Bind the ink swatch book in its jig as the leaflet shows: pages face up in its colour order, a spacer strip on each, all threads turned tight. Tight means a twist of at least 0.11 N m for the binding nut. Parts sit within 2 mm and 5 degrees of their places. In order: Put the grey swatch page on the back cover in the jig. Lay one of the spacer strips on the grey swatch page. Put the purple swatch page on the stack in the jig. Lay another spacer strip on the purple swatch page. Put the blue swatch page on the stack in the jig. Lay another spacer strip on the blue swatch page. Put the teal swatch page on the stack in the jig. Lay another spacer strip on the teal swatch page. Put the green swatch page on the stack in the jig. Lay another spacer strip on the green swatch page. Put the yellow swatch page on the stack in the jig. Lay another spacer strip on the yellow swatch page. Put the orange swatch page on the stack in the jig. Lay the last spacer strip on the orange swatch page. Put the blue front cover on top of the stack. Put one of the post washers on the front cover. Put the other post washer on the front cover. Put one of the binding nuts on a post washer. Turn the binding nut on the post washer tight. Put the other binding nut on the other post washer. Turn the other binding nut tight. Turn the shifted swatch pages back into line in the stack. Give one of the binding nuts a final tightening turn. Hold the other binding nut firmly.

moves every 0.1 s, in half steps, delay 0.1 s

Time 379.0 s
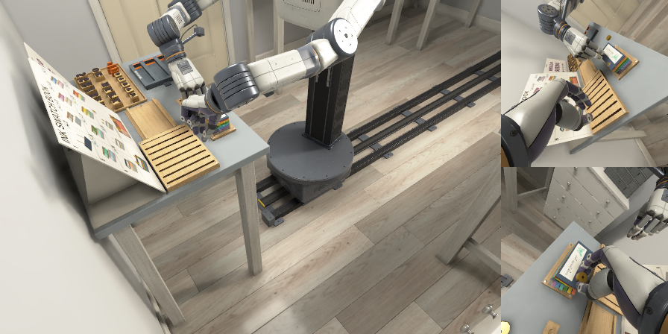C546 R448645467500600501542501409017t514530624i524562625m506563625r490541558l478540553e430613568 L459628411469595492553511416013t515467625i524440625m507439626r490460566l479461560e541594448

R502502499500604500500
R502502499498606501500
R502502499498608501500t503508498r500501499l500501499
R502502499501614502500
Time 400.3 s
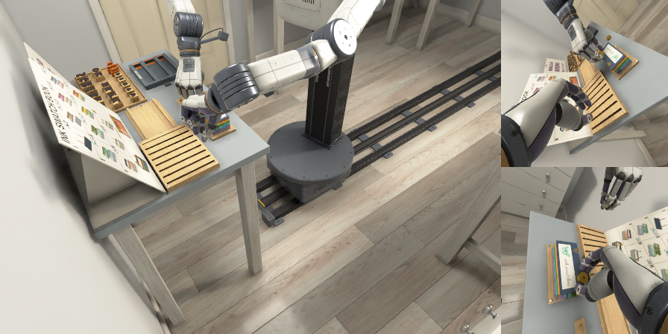C546 R449645467500600500510500400028t515525624i524568625m507568626r490540566l479539559e424579568 L459628411469595492553511416013t515467625i524440625m507439626r490460566l479461560e541594448

R497500499500424500500e504562494
R500500500500418500500
R500502500500412500500
R499502498500402500500
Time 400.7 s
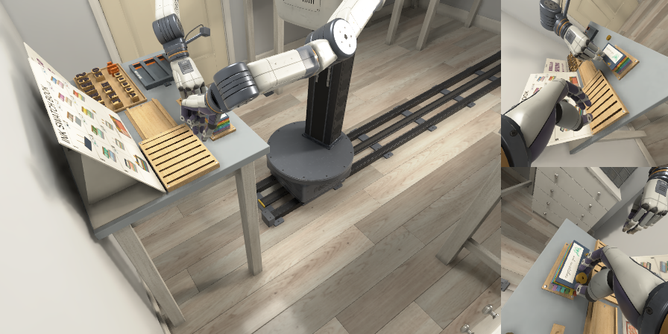C546 R448645467500600501560500420028t515525624i524568625m507568626r490540566l479539559e426590563 L459628411469595492553511416013t515467625i524440625m507439626r490460566l479461560e541594448

R499502498500392500500
R499500498500388500500
R499500498500392500500e585486382
R501500497501414502500
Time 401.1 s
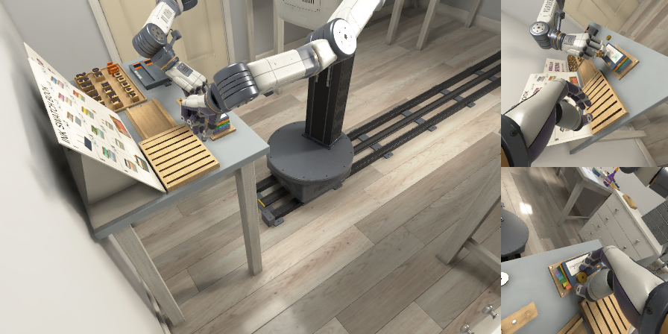C546 R448645466501600500598499482028t515525624i524568625m507568626r490540566l479539559e439592543 L459628411469595492553511416013t515467625i524440625m507439626r490460566l479461560e541594448

R500498500501436502500
R498500501502450504500
R497500499502454504500
R500498500502462504500e601488428
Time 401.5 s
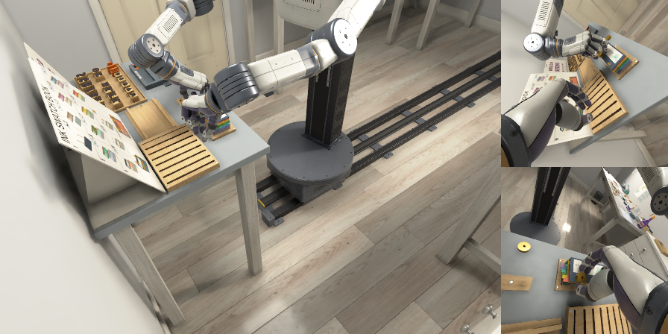C546 R448645466501600500596499527028t515525624i524568625m507568626r490540566l479539559e455590528 L459628411469595492553511416013t515467625i524440625m507439626r490460566l479461560e541594448

R503498501501478502500e571492457
R499498503
hold
hold
